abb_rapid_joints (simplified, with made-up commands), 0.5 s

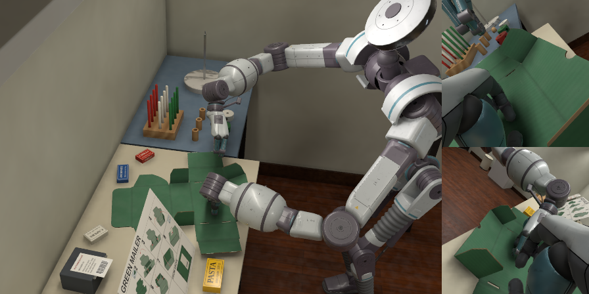R joints 80 51 -63 102 100 -57 -48, 680 -121 913, 6 15 -99, 9 98 16, 9, tips 24 37 133, 26 79 135, 8 54 91. L joints 73 33 -55 83 89 -70 -63, 730 63 802, 4 -8 -100, 10 99 -7, 8, tips 25 -37 132, 26 -78 135, 9 -54 93. Torso joints 466. Base. Camera 1010 1578 2243, -16 -79 -60, -99 17 3
T_ROB_R: MoveAbsJ [80.2,50.7,-62.9,102.0,99.8,-57.2,-48.1], v10, fine, tool0;
T_ROB_R: g_MoveTo 8.9;
T_ROB_R: Set_thumb [24.5,37.1,133.1];
T_ROB_R: Set_index [26.2,78.8,135.2];
T_ROB_R: Set_middle [8.5,54.0,91.0];
T_ROB_L: MoveAbsJ [72.6,32.6,-54.8,83.1,89.4,-70.3,-63.4], v10, fine, tool0;
T_ROB_L: g_MoveTo 8.4;
T_ROB_L: Set_thumb [25.0,-37.3,132.1];
T_ROB_L: Set_index [26.2,-78.2,135.0];
T_ROB_L: Set_middle [8.6,-54.1,92.7];
Set_torso [466.4];
Set_base [0.0,0.0,0.0];

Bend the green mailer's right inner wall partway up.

T_ROB_R: MoveAbsJ [72.9,56.4,-56.2,94.4,114.1,-58.8,-67.6], v300, fine, tool0;
T_ROB_R: g_MoveTo 9.2;
T_ROB_R: Set_thumb [24.5,37.5,133.0];
T_ROB_R: Set_index [25.7,78.3,135.2];
T_ROB_R: Set_middle [8.5,54.3,92.5];
T_ROB_L: MoveAbsJ [71.6,32.6,-54.7,82.4,89.7,-69.6,-64.4], v20, fine, tool0;
T_ROB_L: g_MoveTo 15.9;
T_ROB_L: Set_thumb [27.3,-31.6,134.6];
T_ROB_L: Set_index [25.3,-80.0,136.7];
T_ROB_L: Set_middle [8.6,-54.1,92.8];
Set_base [0.0,0.1,0.0];
